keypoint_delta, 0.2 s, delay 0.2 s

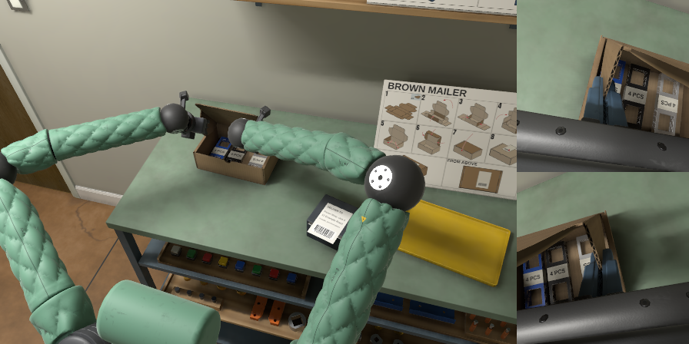R -51 1029 1109, 25 74 63, 92 3 -40, 2. L -262 1030 1188, 23 75 62, 95 -3 -32, 2. Base. Camera 2100, -5 73 69, 100 7 0

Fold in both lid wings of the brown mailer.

R500499500504501497496501501 L500498499495500503503499500 B500500500
